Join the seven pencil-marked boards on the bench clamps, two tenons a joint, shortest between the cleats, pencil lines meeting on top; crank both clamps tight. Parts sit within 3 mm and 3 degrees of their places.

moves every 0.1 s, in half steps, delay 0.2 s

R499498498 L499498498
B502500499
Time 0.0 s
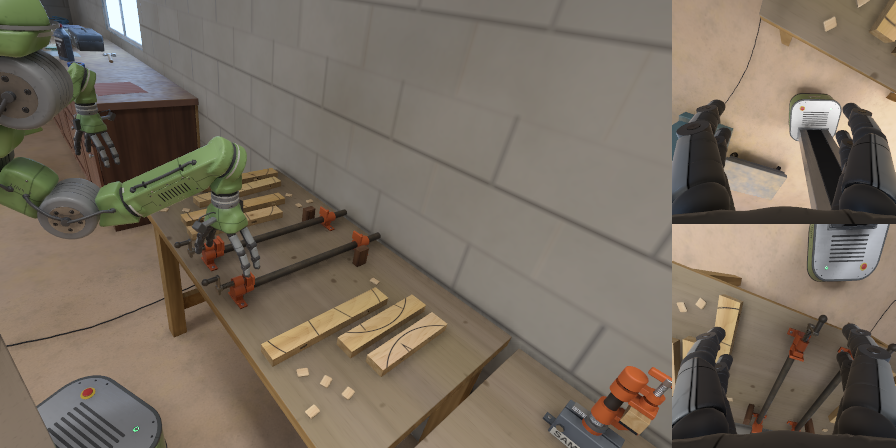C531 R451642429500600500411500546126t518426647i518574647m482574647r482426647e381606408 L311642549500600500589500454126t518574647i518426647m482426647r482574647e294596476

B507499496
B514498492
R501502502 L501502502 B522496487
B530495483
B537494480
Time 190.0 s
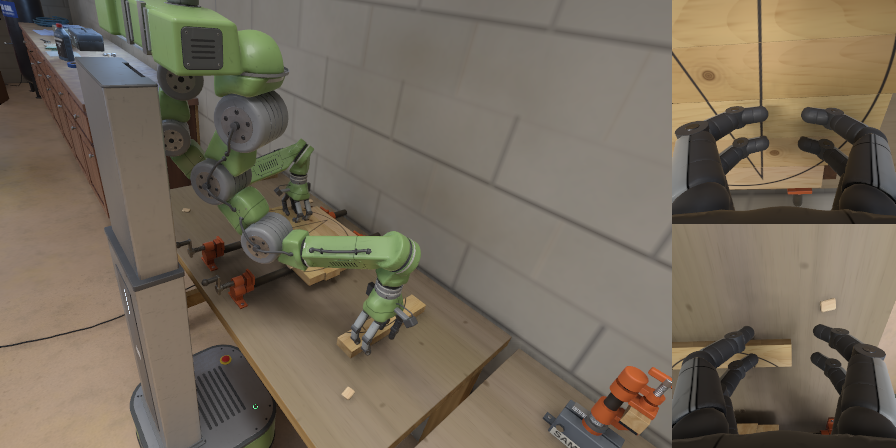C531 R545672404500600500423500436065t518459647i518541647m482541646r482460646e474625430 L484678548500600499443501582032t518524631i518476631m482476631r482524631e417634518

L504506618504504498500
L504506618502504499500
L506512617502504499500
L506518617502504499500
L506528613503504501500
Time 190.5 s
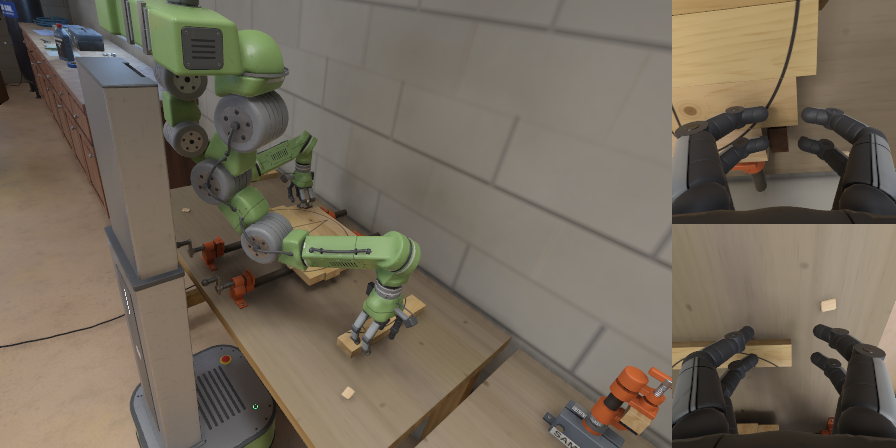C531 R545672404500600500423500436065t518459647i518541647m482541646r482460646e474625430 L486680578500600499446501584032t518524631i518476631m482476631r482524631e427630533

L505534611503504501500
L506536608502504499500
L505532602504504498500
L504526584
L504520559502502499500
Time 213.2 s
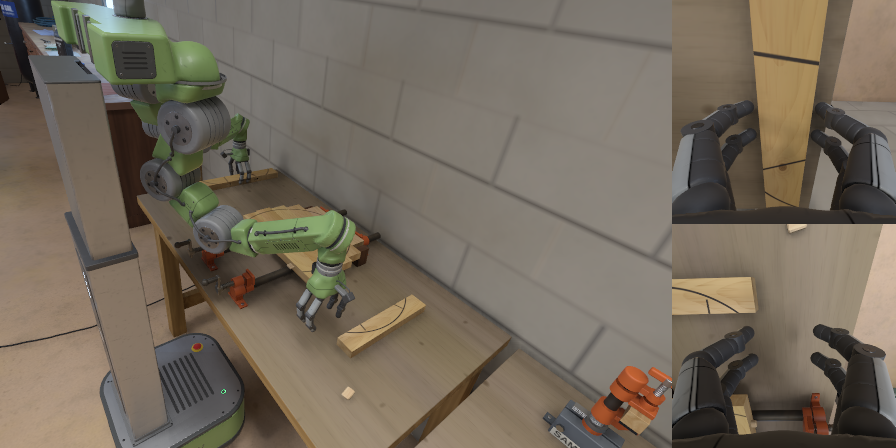C531 R512672417500600500424500436065t518459647i518541647m482541646r482460646e443632442 L409695651500600500436500577068t518542647i518458646m482458646r482542646e385626578

hold
L497500499t500495500i500505500m500505500r500495500
hold
L499502498t500495500i500505500m500505500r500495500
Lt500495500i500505500m500505500r500495500
L499500498t500499500i500501500m500501500r500498500
L499500498t500486497i500519496m500519496r500480496
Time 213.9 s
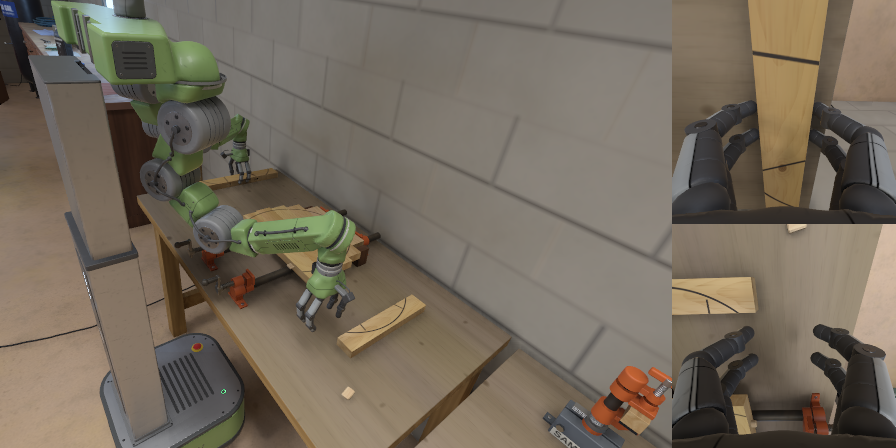C531 R512672418500600500424500436065t518459647i518541647m482541646r482460646e443632442 L408696651500600500436500577056t518536647i518464646m482464646r482537646e385626578

Lt500474492i500536488m500536488r500463488
L499496498t500467488i500545481m500545481r500455481
L499488498t500471491i500540485m500539485r500460485
L499478498t500476493i500534489m500534489r500466489
L499462498t500480495i500529492m500529492r500471492
L499452498t500482496i500526493m500526493r500474493
L499448498t500484496i500524494m500524494r500476494
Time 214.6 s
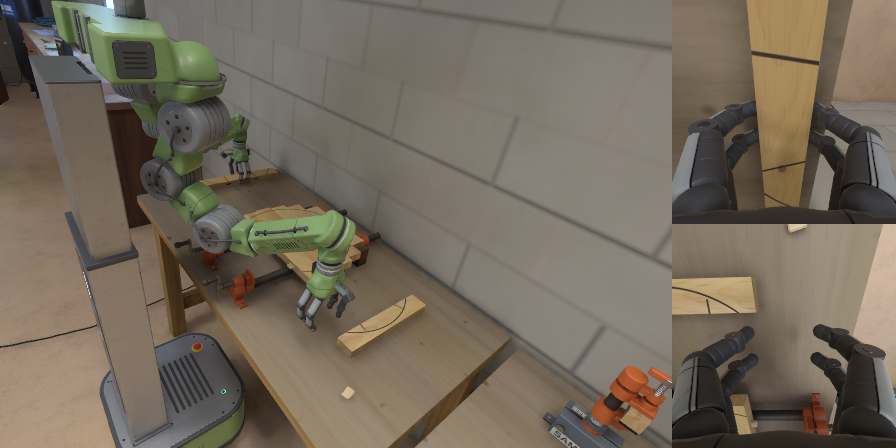C531 R512672418500600500424500436065t518459647i518541647m482541646r482460646e443632442 L408694651500600499436500577052t518534646i518466646m482466646r482534646e385626577

L499454498t500485497i500522495m500522495r500478495
L499472498
Lr500479495
Lt500485497
hold
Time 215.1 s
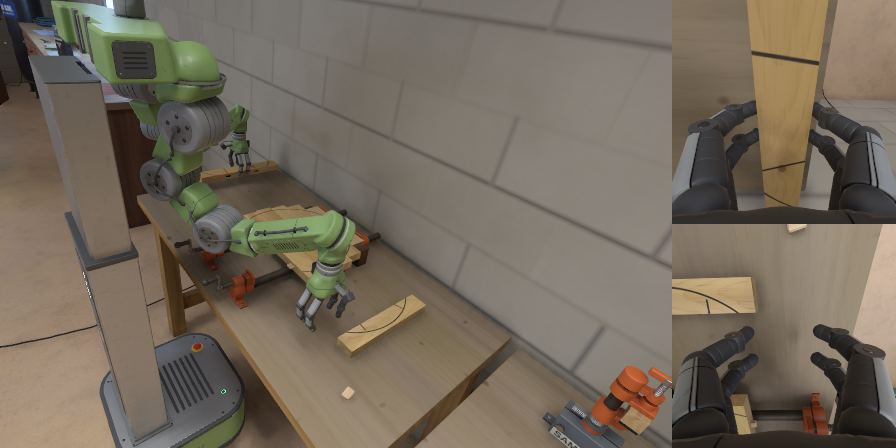C531 R512672417500600500424500436065t518459647i518541647m482541646r482460646e443632442 L408685651500600500436500577053t518534646i518466646m482466646r482534646e385624577

B499500500
B494495500
B484487500
Lt500486497i500521495m500521495 B473476500
B463468500
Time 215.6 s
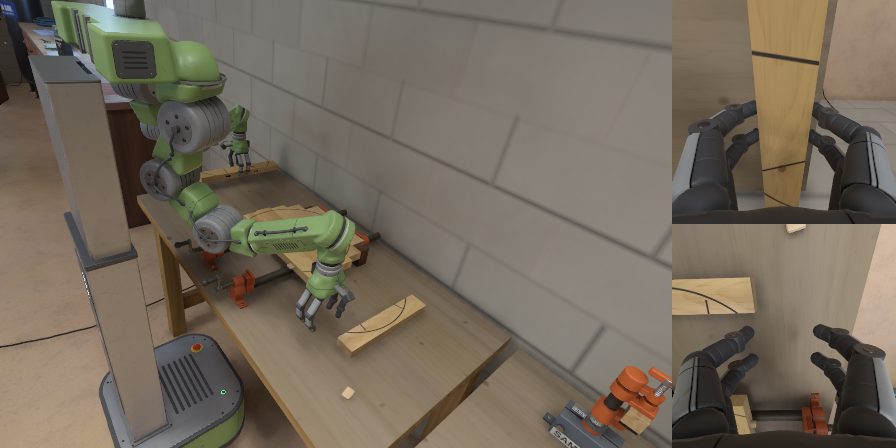C531 R511671416500600499424499436065t518459647i518541647m482541646r482460646e442632439 L408686649500600499436501577053t518534646i518466646m482466646r482534646e384624574

B456462500
B452460500
L500494496 B454461499
B458465499
B465471500
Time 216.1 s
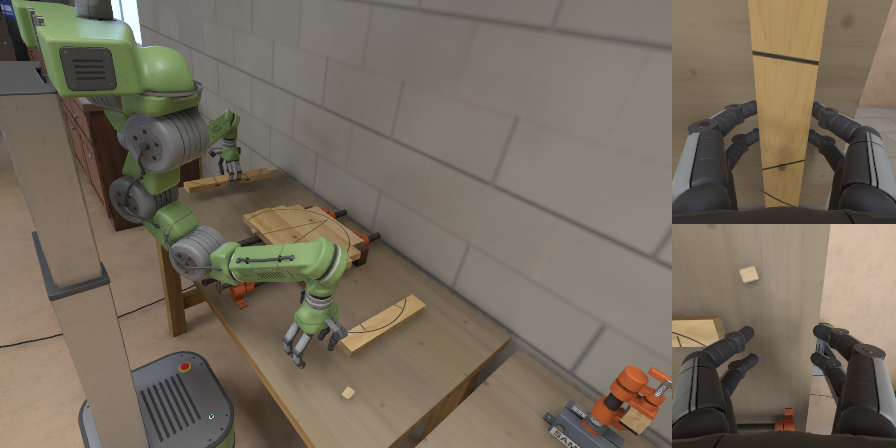C531 R506672384500600501423500436065t518459647i518541647m482541646r482460646e437632410 L403684618500600500436500577053t518534646i518466646m482466646r482534646e379625545

B475478500
B487488500
hold
hold
hold
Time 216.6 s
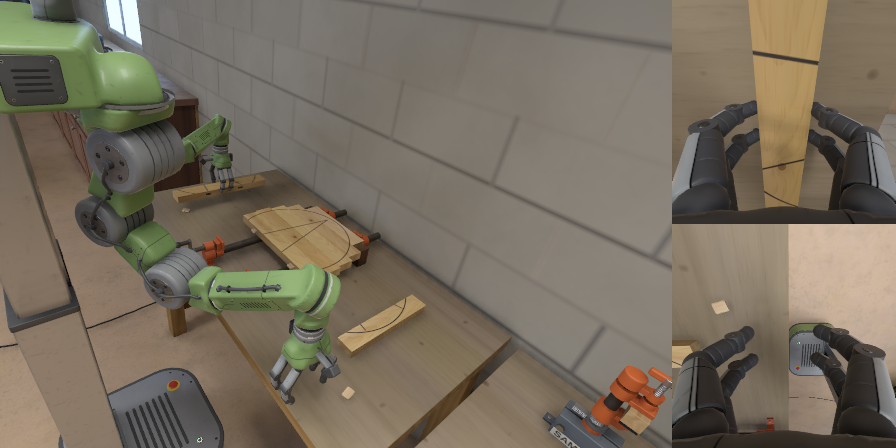C531 R503672370500600501423500436065t518459647i518541647m482541646r482460646e434632396 L401684603500600500436500577053t518534646i518466646m482466646r482534646e377624531

hold
hold
hold
hold
hold
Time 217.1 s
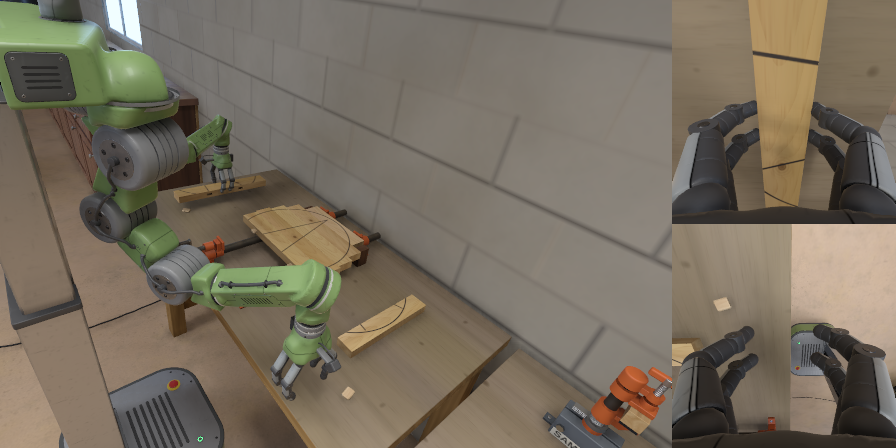C531 R503672371500600500423500436065t518459647i518541647m482541646r482460646e434632396 L400685605500600500436500577053t518534646i518466646m482466646r482534646e377624531

hold
hold
hold
Rt500495501i500505501m500505501r500495501
Rt500484503i500516503m500516503r500484503
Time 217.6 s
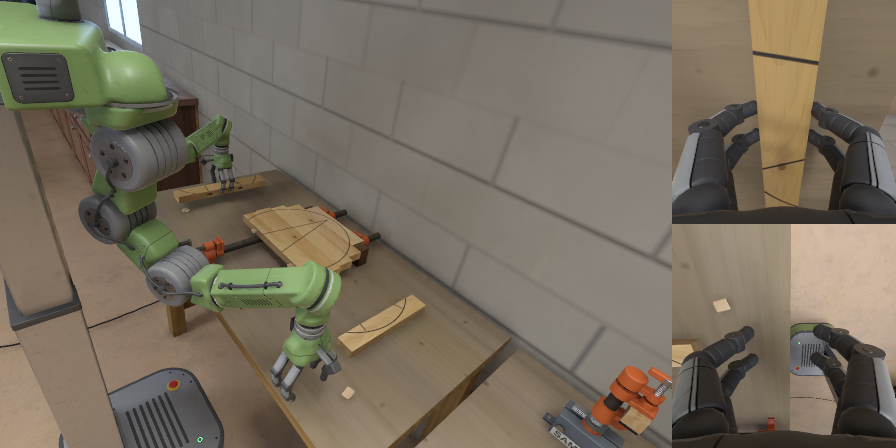C531 R504672371500600500423500436065t518459647i518541647m482541646r482460646e434632396 L401685605500600499437500577053t518534646i518466646m482466646r482534646e377624531

Rt500476501i500526501m500526501r500474501
Rt500474499i500527499m500527499r500473499
Ri500518497
Rt500490498r500491498
Rt500497499
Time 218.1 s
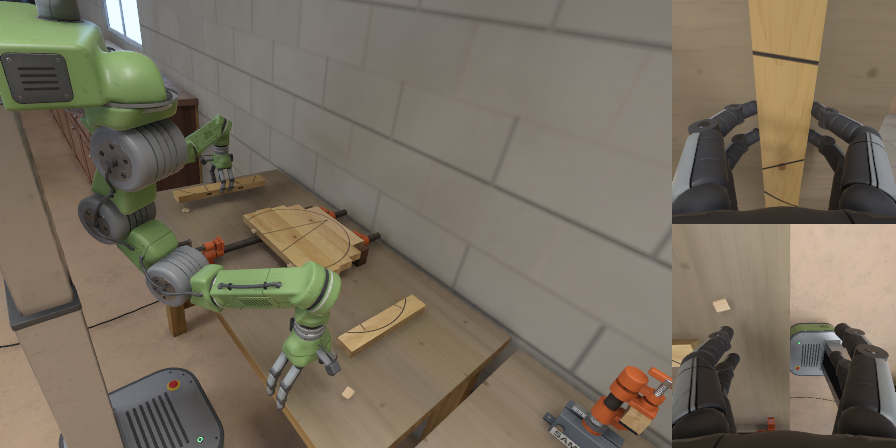C531 R504672371500600500423500436126t518429648i518571648m482571647r482429648e434632396 L401685604500600500436500577053t518534646i518466646m482466646r482534646e377624531

hold
R501500497500502500500t500504500i500497500m500498500r500502500 L499494494
R507506501500514500500t500510500i500491500m500492500r500508500 L509488479500508500500
R515514503500526500500t500512500i500488500m500489500r500512500e511504499 L520480462500516500500
R522520504500536500500t500510500i500489500m500490500r500511500 L533472439500524500500
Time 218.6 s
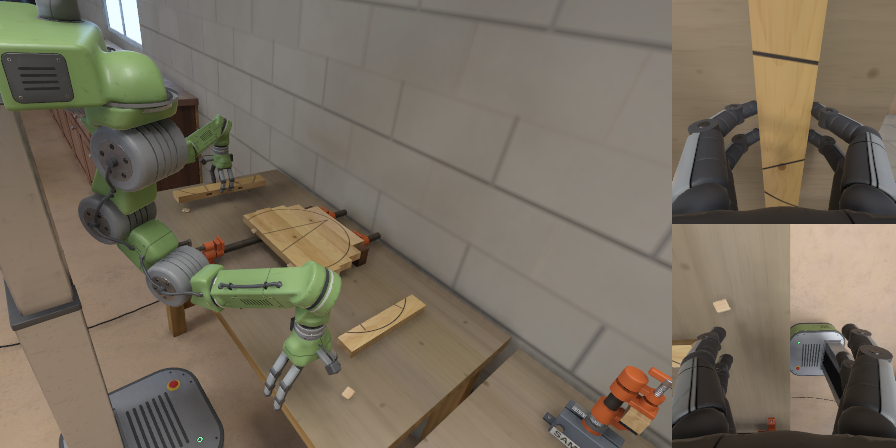C531 R504672371500600500421500439123t518431647i518570647m482570647r482430647e435632396 L401685603500600499438500578053t518534646i518466646m482466646r482534646e377625530

R525522505502542499500t500507499i500489499m500490499r500511499 L541466421500532500500
R526524506502544499500t500505500i500489500m500490500r500511500 L548464408500536500500
R526522506500544500500t500505500i500488500m500490500r500511500 L551460404500538500500
R527522508499542498500t500506500i500487498m500489500r500512499 L553460404500540500500
R525522509499542498500t500507500i500488494m500489498r500512495 L553462404498540501500
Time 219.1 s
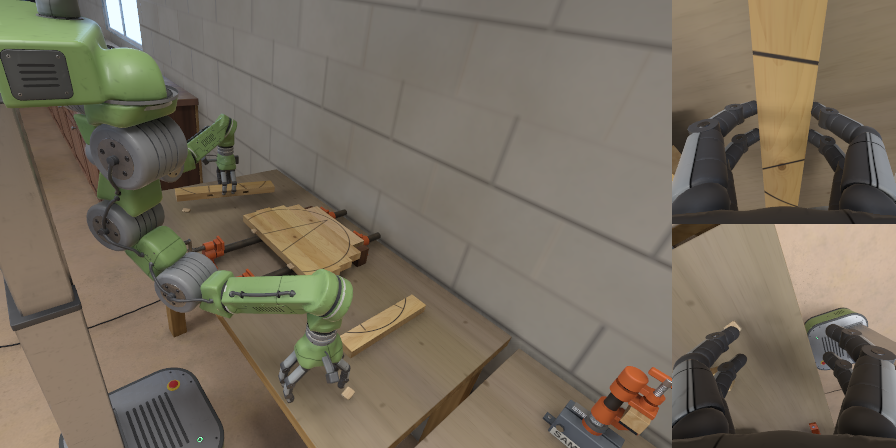C531 R511678374499600500403499475089t518444647i518549647m482552647r482450647e440635395 L413676581500600501465499594053t518534646i518466646m482466646r482534646e379629515

R525522509500544500500t500508500i500487488m500489494r500512490 L553472404498540501500
R524522507502544499500t500509499i500488486m500488487r500513485 L553482404497540499500
R526520506501544497500t500509496i500489491m500488486r500511489 L553490401497542499500
R524520507499544498500t500509492i500491496m500490490r500510494 L553494401498542501500
R525520509500542500500t500509488i500498498m500491495r500503498 L553498401498542501500
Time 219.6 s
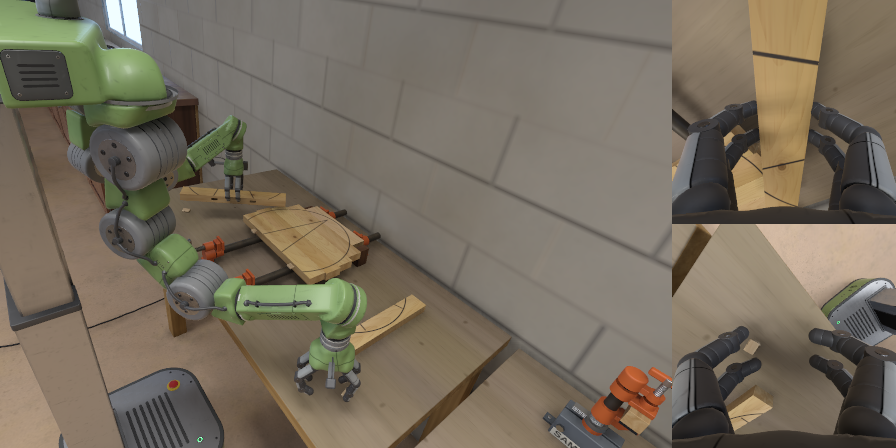C531 R518684376500600500400500510058t518457645i518530632m482533635r482469632e445639394 L426671559500600501497499600053t518534646i518466646m482466646r482534646e379629501

R525522509500542500500t500511488i500496499m500498498r500505499 L553498401499542498500
R525520509499544498500t500510492m500496500 L553498401499542498500
R523520508499544498500t500508496 L552498402497540499500
R523518508501540497500t500497502i500498499m500497499r500502499 L552498402497540499500
R519516506502534499500t500502499i500494498m500493498r500506498 L552498402497540499500
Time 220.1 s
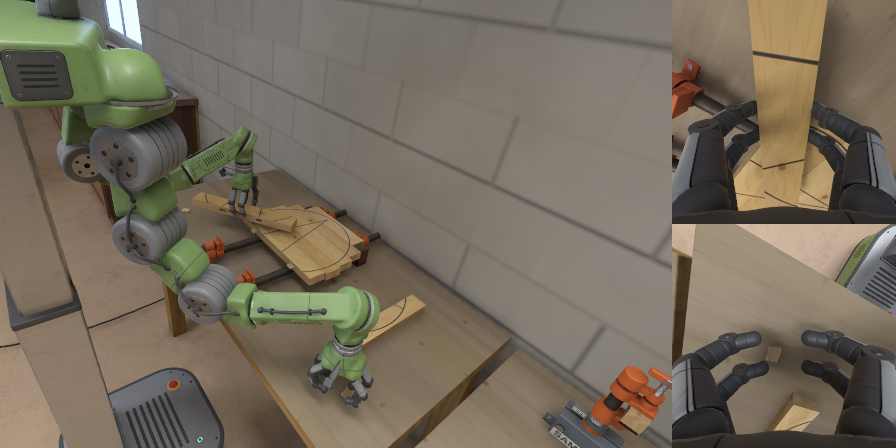C531 R525690378500600500412500547036t518473631i518524630m482525631r482476630e451640394 L440671533500600501534499594053t518534646i518466646m482466646r482534646e380630490

R509508504502520499500t500501499i500499500m500499500r500501500 L553496401499542498500
Rt500506497i500496499m500496499r500504499 L552496402499542498500
Rt500503500i500503501m500503501r500497501 L551498404499540498500
Rr500497501 L547502411497536499500
Rm500503501 L535514431497528499500
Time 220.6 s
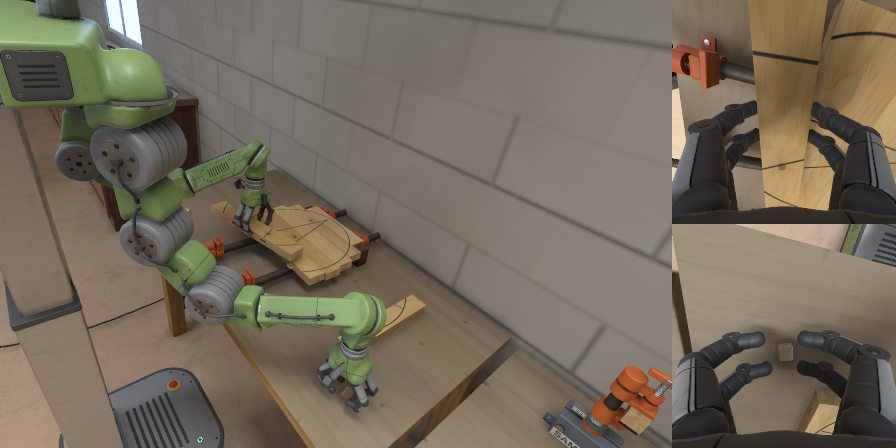C531 R528692379500600500420500560030t518476630i518522630m482522630r482478630e453641394 L456672505500600501568500573053t518534646i518466646m482466646r482534646e384630484

R498498501 L524524455500520500500
L509518479
L502504495499502498500
hold
hold
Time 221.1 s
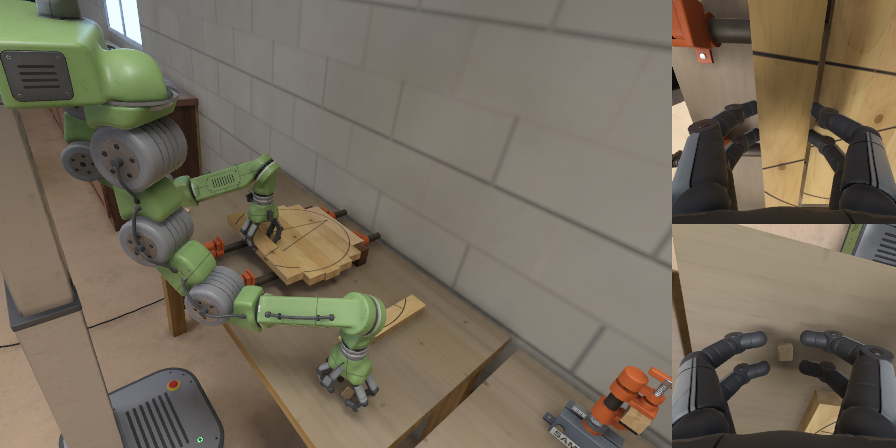C531 R528692379500600500420500560032t518476631i518524630m482524630r482476630e453641394 L461676497500600501577500564053t518534646i518466646m482466646r482534646e387631482

hold
hold
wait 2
R497498499 L496496502
hold
hold
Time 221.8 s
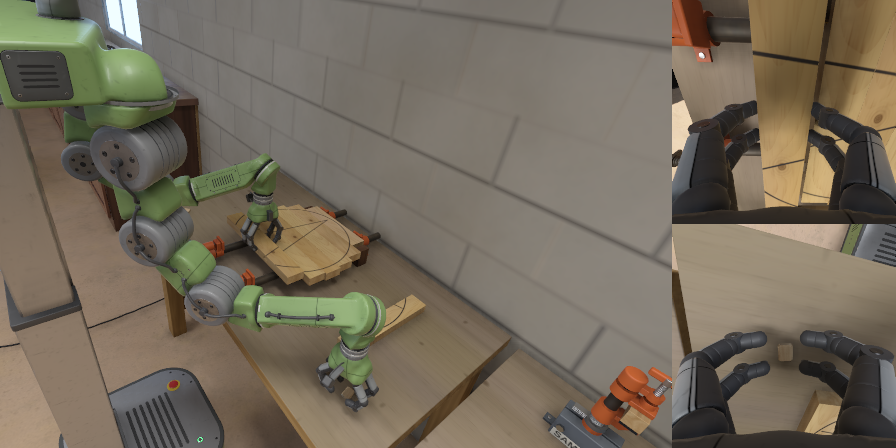C531 R528692379500600501420500560032t518476631i518524630m482524630r482476630e453641394 L461676497500600500577500564053t518534646i518466646m482466646r482534646e387631482

hold
R497512499 L490508494
R497528499497498499500 L483518489
R495534498 L483522489
R496530500500498500500 L490518494
R497526499500498500500 L492518498
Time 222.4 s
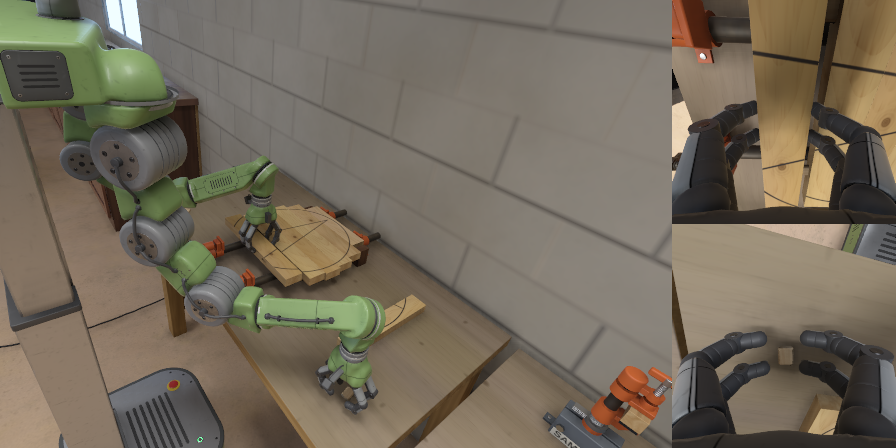C531 R528696379500600499420500559032t518476631i518524630m482524630r482476630e452642394 L459678496500600500577500564053t518534646i518466646m482466646r482534646e384633481

R498520501 L496516500
hold
hold
hold
hold
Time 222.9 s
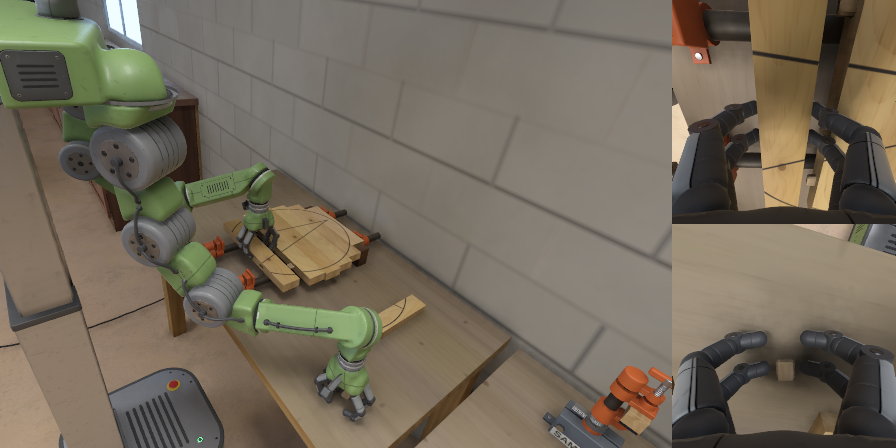C531 R528702379500600500419500559032t518476631i518524630m482524630r482476630e452642394 L458682495500600500577500564053t518534646i518466646m482466646r482534646e383635481

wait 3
Rt500506500i500495500m500495500r500505500 L496504500t500493499i500511498m500511498r500489498
R498498501500502500500i500490500m500490500r500510500 L496504500501500497500t500499500i500501500m500501500r500499500
R496498502500504500500t500505500i500495500m500495500r500505500 L496504500503500496500t500501500i500499500m500499500r500501500
R496498502500504500500i500495500m500495500r500505500 Lt500501500i500499500m500499500r500501500
R496498502500504500500t500502500i500497500m500497500r500503500 L496502500504500498500t500502500i500498500m500498500r500502500
Rt500502500 L496498500503500496500t500503500i500497500m500497500r500502500
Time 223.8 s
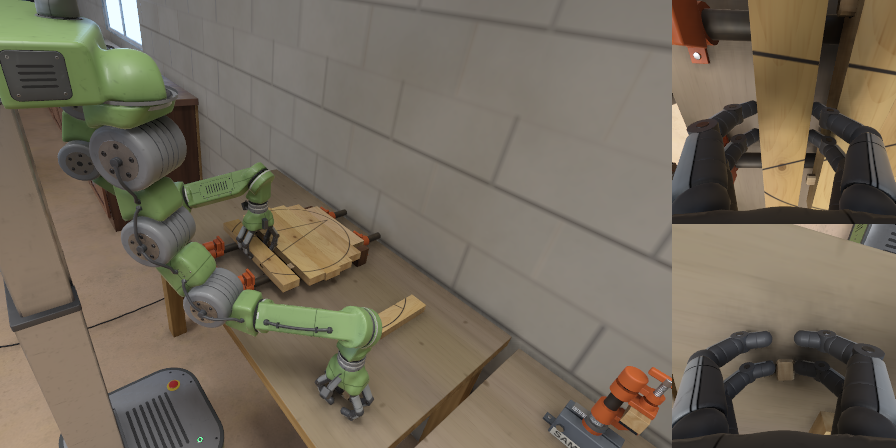C531 R527702379500600500420500560019t518482631i518517630m482517631r482483630e452642394 L458683495502600501577498564057t518536646i518464646m482464646r482536646e382636481

R498498501499504498500t500499500i500499500m500499500r500501500 L497496499503500496500t500504500i500495500m500495500r500504500
Rt500500499i500497499m500496498r500504498 L497496499504500495500i500496500
R496500500500504500500t500503497i500494497m500492496r500508496 L495494498507500492500
R496498500t500506496i500491495m500489494r500511494 L495492498509500488500
R497490499 L494490497514500483500
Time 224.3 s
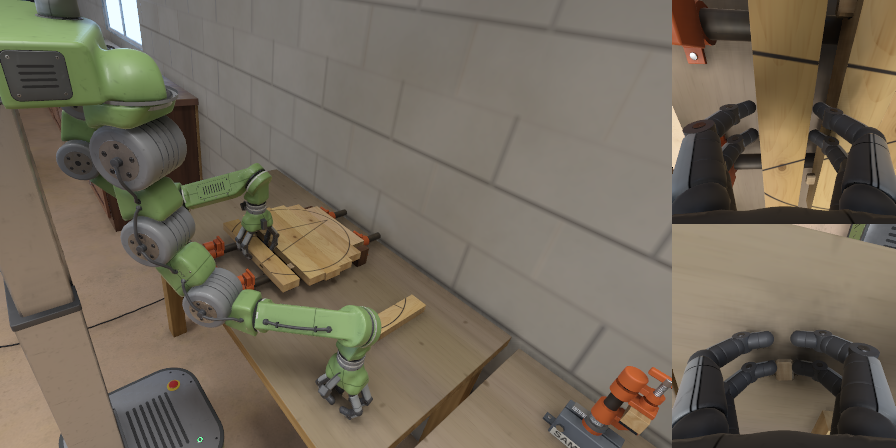C531 R528702379500600499422501562014t518483630i518513630m482516631r482484631e452643395 L458682495505600505576493564065t518540646i518460646m482460646r482540646e379637480

R498482501t500502499 L494492497518500479500
R498468501i500499500 L496494497516500480500
R498458501t500498504i500508505m500498500r500502500 L501496502512500484500
R498454501 L507496508506500490500
R498460501m500497500r500503500 L513498511503500496500
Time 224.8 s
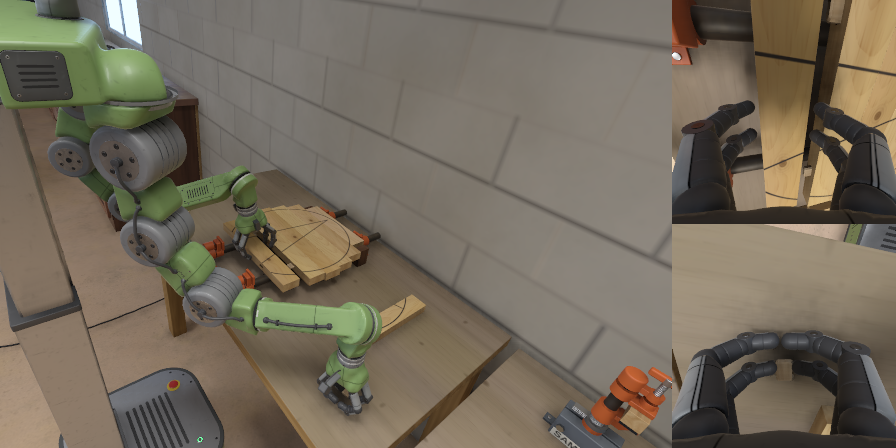C531 R527697379500600499423500563002t518488627i518506626m482516631r482484631e452642395 L458680495520596517574474562066t518541646i518459646m482459646r482540646e370640477

R498474501m500497499r500503499 L514498513
L514498513
Rm500496498r500504498 L512500514m500502500
L514500513i500503501m500503501
L511498512
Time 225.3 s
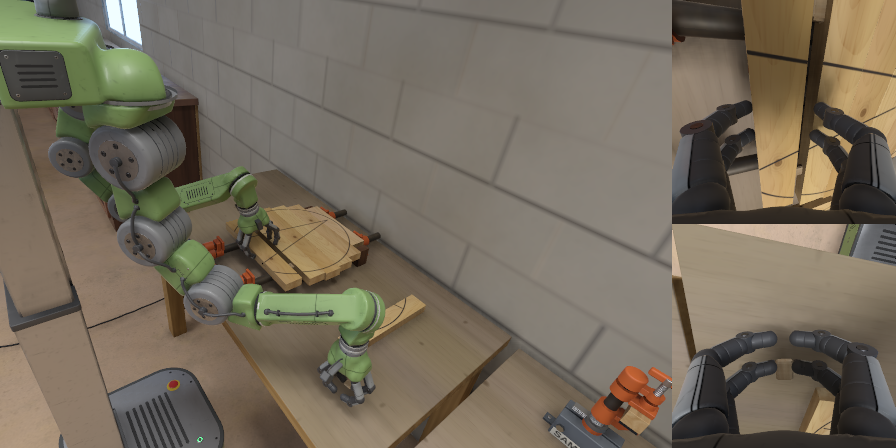C531 R527691379500600499423500563011t518486631i518514630m482516632r482484632e453640394 L461680497522596519573471561068t518541646i518457646m482457646r482540646e373640478

Rm500495498r500505498 L510498510
Rm500495497r500505497 L507500508i500503500m500503500
L502498504i500503500m500503500
Rr500506497 L491492496498500501500i500504500m500504500
Rm500494497r500506497 L483484489496500505500m500505500
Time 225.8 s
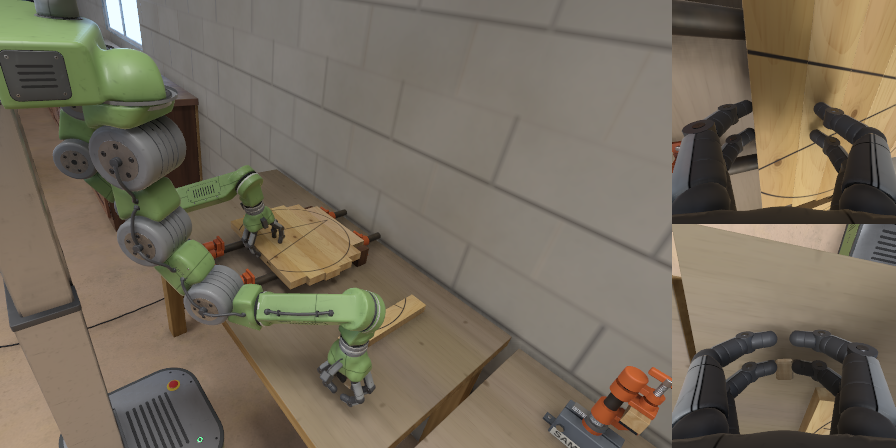C531 R527691379500600499423500563011t518486631i518514630m482516632r482484632e453640394 L464680500522596519573471561068t518541646i518457647m482457647r482540646e376640479

L486472491486500517500
Rr500507496 L494462497477500528500i500500499m500500499
Rm500493496 L500462500475500529500i500499499m500498499
L501470502479500525500i500498500m500498500
Rr500508496 L498482501487500514500
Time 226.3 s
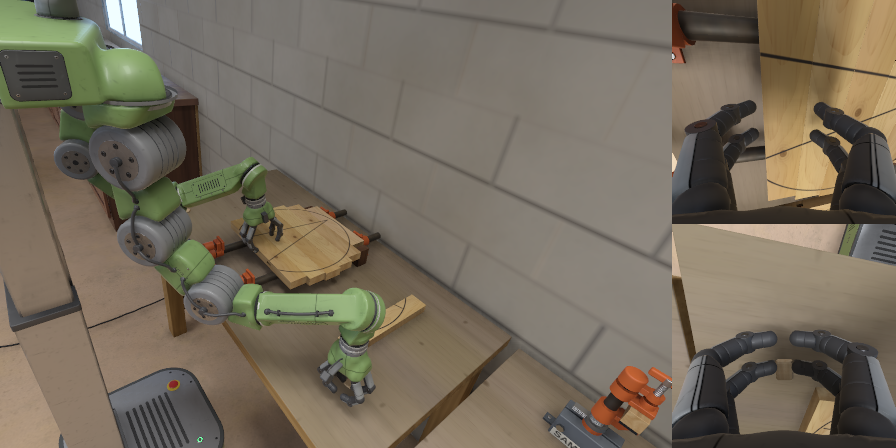C531 R527691379500600499423500563011t518486631i518514630m482516631r482484631e453640394 L462673498506600505576492564064t518541646i518461646m482461646r482541646e385633481

Rm500492496
hold
hold
Rm500491495r500509495
hold
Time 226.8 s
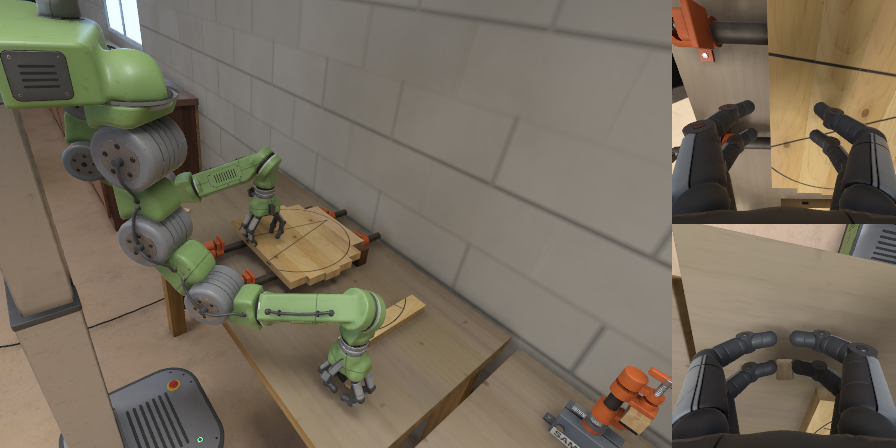C531 R527691379500600499423500563011t518486631i518514630m482516631r482484631e453640394 L461671498500600500577500564066t518541646i518459647m482459647r482541646e389629483

hold
Rm500490495r500510495 Lt500502501i500498501m500498501r500502501
Lt500510502i500490502m500490502r500510502
Lt500518503i500479502m500479502r500521503
Rr500511494 Lt500526500i500473499m500472499r500528500
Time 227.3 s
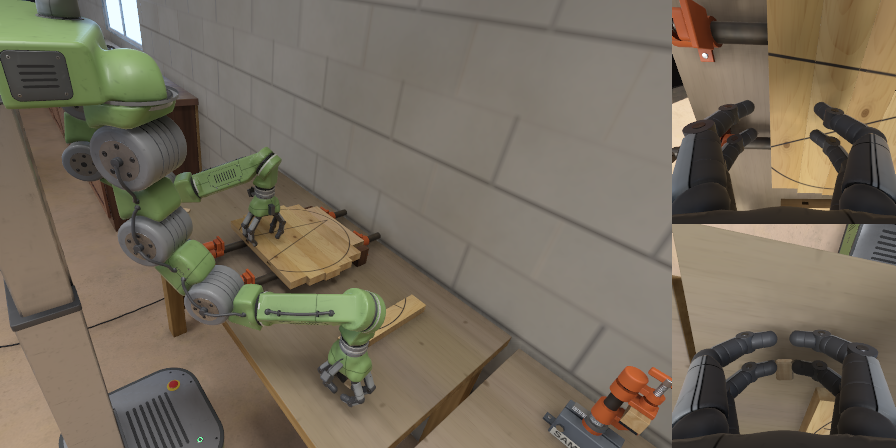C531 R527691379500600499423500563011t518486631i518514630m482516631r482484631e453640394 L462671498500600500577500564069t518542647i518457647m482458647r482542647e389630483

Rm500489494 Lt500524498i500477498m500477498r500523498
Lt500515497
hold
Rm500488494r500512494
Rr500512493 Lt500499500
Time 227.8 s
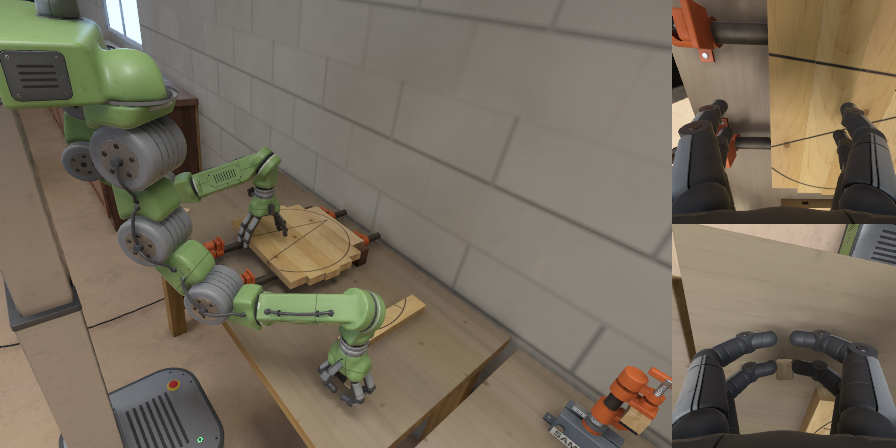C531 R527691379500600499423500563011t518486631i518514630m482516631r482484631e453640394 L462671498500600500577500564126t518574647i518426647m482426647r482573647e389630483

R492496511500502500500t500505500i500495500m500496498r500504498 L489498506500498500500t500490500i500506500m500506500r500495500
R483492527m500498499r500502499 L474500519500494500500t500487500i500512500m500511500r500489500
R469490553500502500500i500495500m500499499r500501499 L454504536500490500500t500489500m500511500r500489500
R457486576500502500500t500504500i500495500 L433506552500484500500t500492500i500509499m500510499r500490499
R450484593500504500500i500495500 L420506562500480500500t500494500i500510499m500510499r500490499
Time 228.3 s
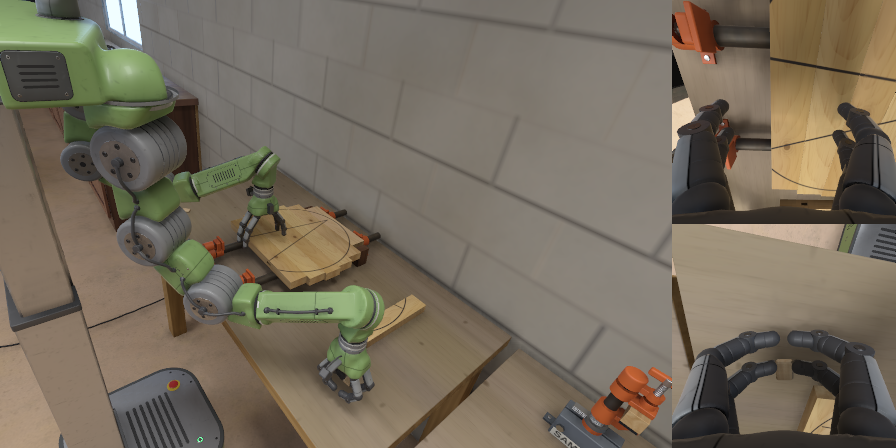C531 R526690383500600499423500564003t518490631i518510630m482516631r482484631e449641396 L459671500500600500575500566113t518564647i518435647m482435647r482565647e385630483

R447482599502504499500t500504500 L413508565500480500500t500495500i500511500m500511500r500489500
R445482600502504499500t500499499i500499499m500498499r500502499 L413508565501480502500t500495500i500511500m500512500r500488500
R445484600500504500500t500500498i500497498m500496498r500504498 L413510565501478502500t500494499i500512498m500512497r500488497
R441484598501504502500 L413512567501478502500t500493500i500511495m500512493r500488493
R436484596503504501500t500502498i500496497m500494497r500506497 L413516567501478502500t500492500i500512489m500513487r500487487
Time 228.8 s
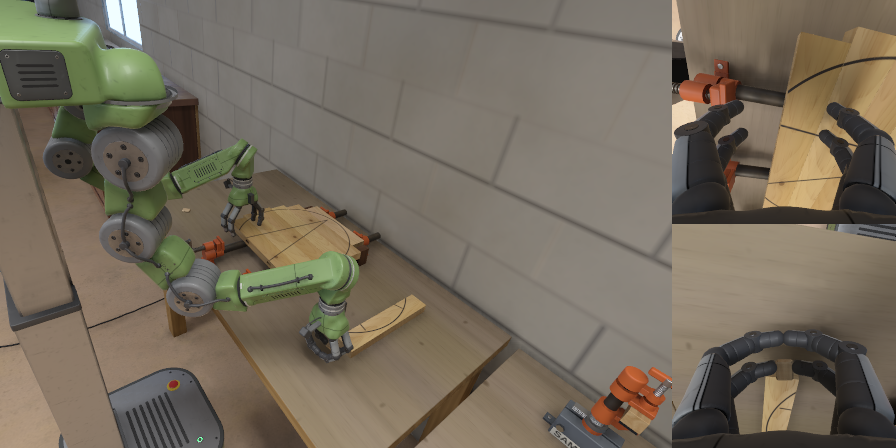C531 R513686408501600499425501567000t518492631i518506631m482516631r482484631e437643402 L438673516501600500562500578088t518554647i518450647m482452647r482549647e371633483

R432484593503504501500t500501499i500498498m500496498r500504498 L413518567501478502500t500492498i500513486m500512487r500488487
R431484592501504502500i500498499 L413520565501478502500t500491494i500511489m500511491r500489491
R431482592501504502500 L413522565501480502500t500491490i500510494m500509496r500491496
R431482592503504501500 L414524564501480502500t500489487i500502498m500502499r500498499
R428484591503504501500 L415526566503480501500t500489490i500504500m500503500r500497500
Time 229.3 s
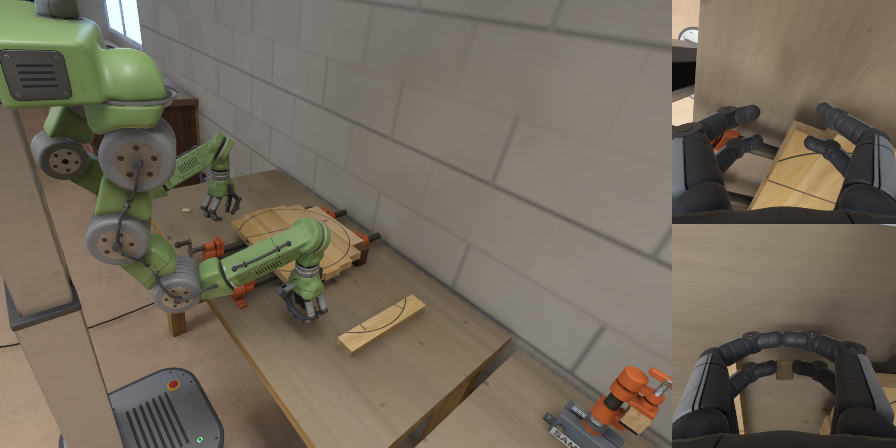C531 R494681434501600499428502569000t518492630i518505630m482516631r482484631e428643403 L413678536500600499544500590051t518539641i518472631m482473631r482527631e363635480

R425488588503504501500 L415524566503478501500t500492494i500503500r500498500
R420492584501504502500 L415524566501478502500t500493498
R416494580501504502500 L415524566501478502500t500504502i500503499m500504499r500496499
R415494578501504502500 L413524565501480502500t500497500i500501500m500501500r500499500
R415496578504504503500 L413522567501480502500
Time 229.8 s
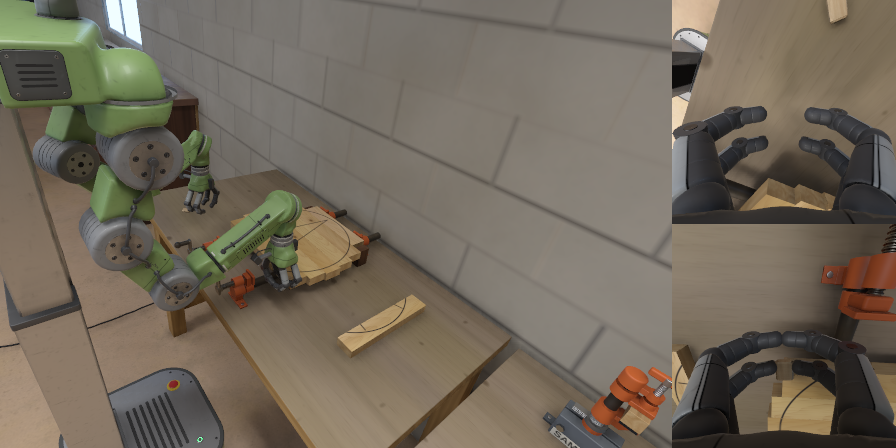C531 R477679455501600499431502572000t518492630i518505630m482516631r482484631e426643404 L394684551501600499528501596034t518526631i518476631m482475631r482524631e362637483

R411498575504504503500 L417522565501480502500r500501500
R409496572501504502500 L420522563503480501500m500499500
R407496568501504502500 L429520554503482501500
R405496567501504502500 L445514541503486501500
R405496565501504502500 L466508525501492502500
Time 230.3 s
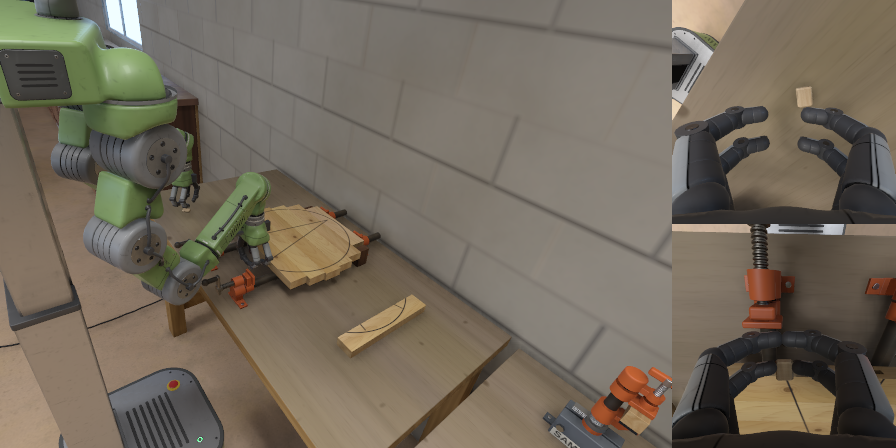C531 R454678474501600499433502574000t518492630i518505630m482516631r482484631e426643409 L372691568501600499510501599032t518524631i518476630m482476631r482524630e361638493

R407496564503504501500 L485502510501496502500
R420500554503504501500
R438506540
R463506524502502504500
R485502510
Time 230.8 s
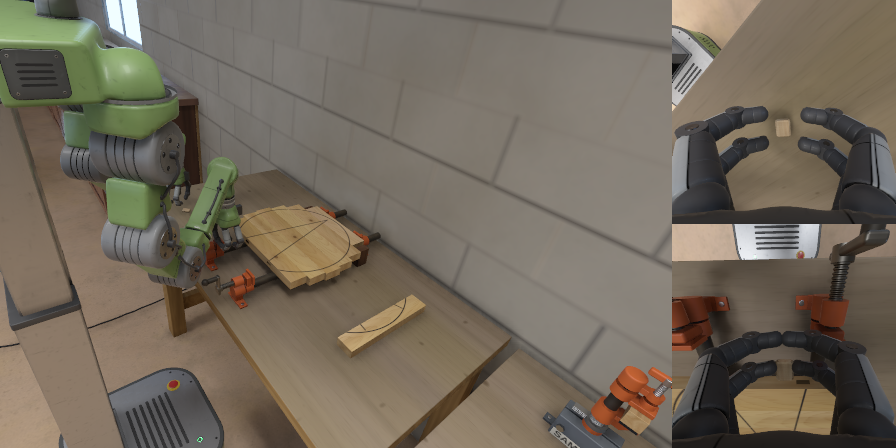C531 R431678490501600499436502577000t518492630i518505630m482516631r482484631e424643420 L366692573500600500505500600032t518524631i518476630m482476631r482524630e361638496

hold
hold
hold
hold
L501498497
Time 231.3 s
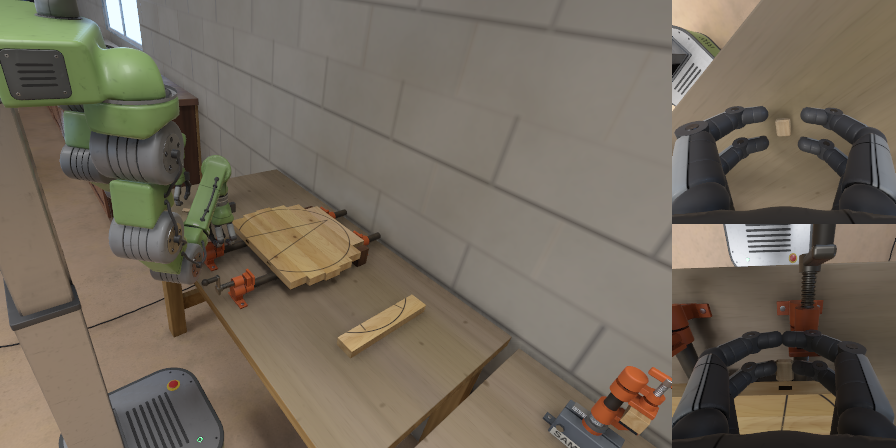C531 R428679493500600500436500577000t518492630i518505630m482516631r482484631e424644421 L366692573500600500505500600032t518524631i518476630m482476631r482524630e361638496

R500500496 L502498495
R502500495
hold
hold
hold
hold
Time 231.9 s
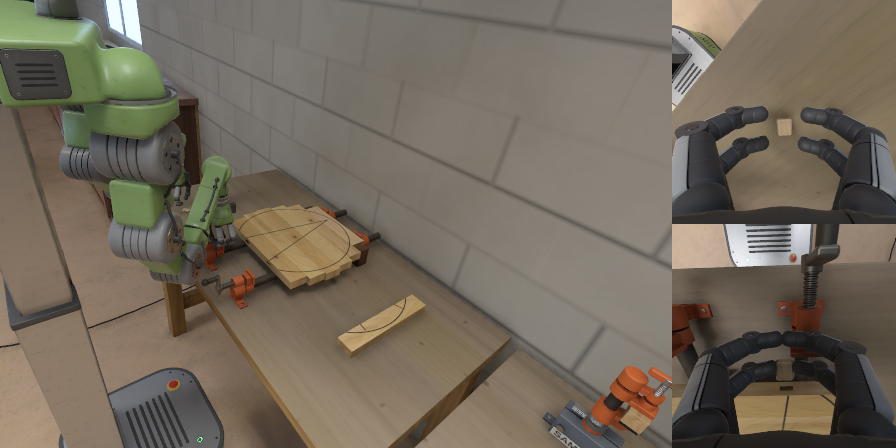C531 R428679492500600500436500577000t518492630i518505630m482516631r482484631e424644421 L367692572500600500505500600032t518524631i518476630m482476631r482524630e361638496

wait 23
R511500508 L498514496500494500500
R525500521 L496528497500488500500
R537502530e512484530 L495534498502486499500e500508500
R541504535e514482534 L496532497502490499500e500512496
R531512524 L498526496e500510496
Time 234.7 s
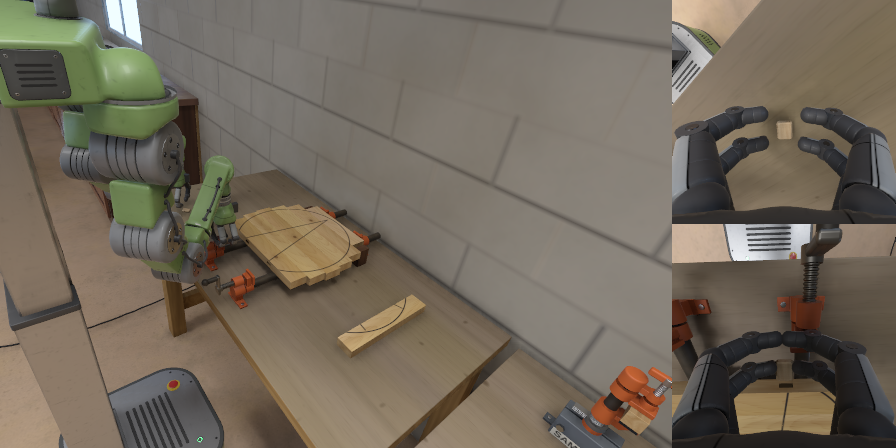C531 R432679495500600500436500577000t518492630i518505630m482516631r482484631e425643424 L366696572500600500499500600032t518524631i518476630m482476631r482524630e361639496

R517524511 L500520496
R505528502 L498508496
R502526499
R502516499
R504506500
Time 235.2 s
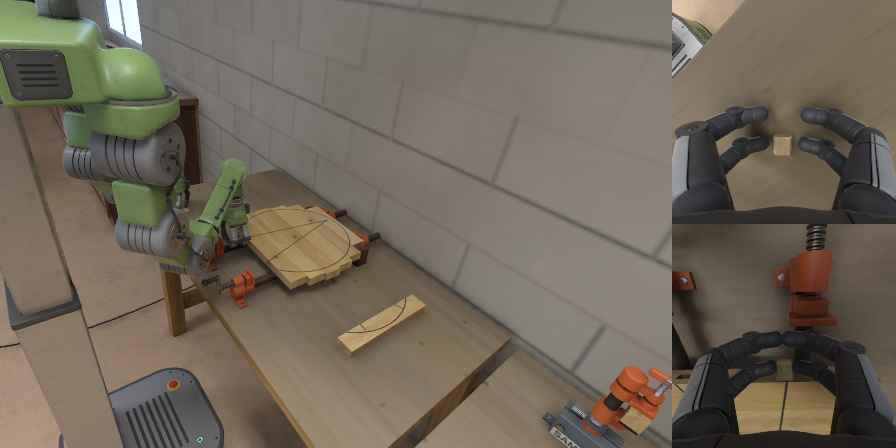C531 R437685500500600500436500577000t518492630i518505630m482516631r482484631e426643427 L366702572500600500496500600032t518524631i518476630m482476631r482524630e361641495

R505498502
R505496502
L501498497
R502500499
R499502498
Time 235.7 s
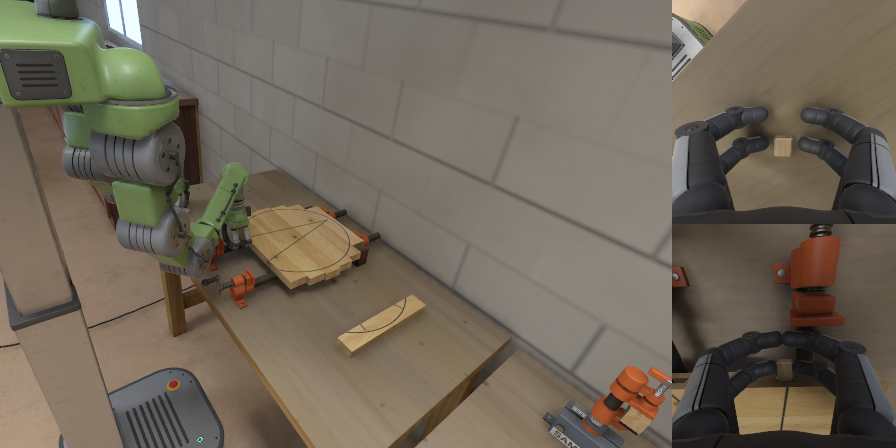C531 R438686501500600500436500577000t518492630i518505630m482516631r482484631e427643428 L366702572500600500496500600032t518524631i518476630m482476631r482524630e361641495

R499504498
R502500499
hold
R502496499
R502498499
